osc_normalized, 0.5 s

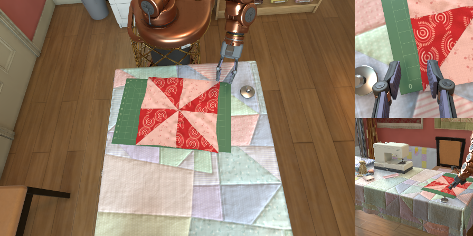R 426 255 80, 57 -18 -80, -31 -95 0, 36. Camera 890 116 759, -41 -6 -91, 2 100 -7

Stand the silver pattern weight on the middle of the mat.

[0.048, 0.375, 0.007, -0.015, -0.105, 0.535, -0.05]
